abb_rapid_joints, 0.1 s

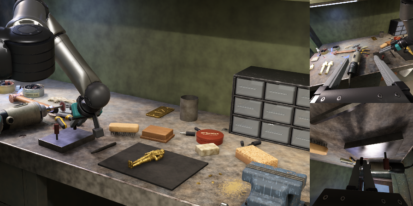R joints 103 -3 140 126 142 88 26, 402 -292 905, 77 20 -61, -25 97 0, 9. L joints 64 61 -70 143 38 -39 -137, 382 -2 1086, 57 -74 -36, -79 -61 -2, 80. Torso joints 260. Camera -899 -210 1383, 92 -23 -30, -24 -97 3
T_ROB_R: MoveAbsJ [103.4,-3.2,140.2,126.1,141.5,88.3,25.7], vmax, fine, tool0;
T_ROB_R: g_MoveTo 8.8;
T_ROB_L: MoveAbsJ [63.9,61.3,-70.3,142.6,38.2,-38.7,-136.7], vmax, fine, tool0;
T_ROB_L: g_MoveTo 80.0;
Set_torso [259.7];

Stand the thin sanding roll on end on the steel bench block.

T_ROB_R: MoveAbsJ [101.7,-2.1,140.6,124.7,142.1,88.6,25.1], vmax, fine, tool0;
T_ROB_R: g_MoveTo 0.0;
T_ROB_L: MoveAbsJ [63.9,61.4,-70.3,142.6,38.2,-38.7,-136.7], vmax, fine, tool0;
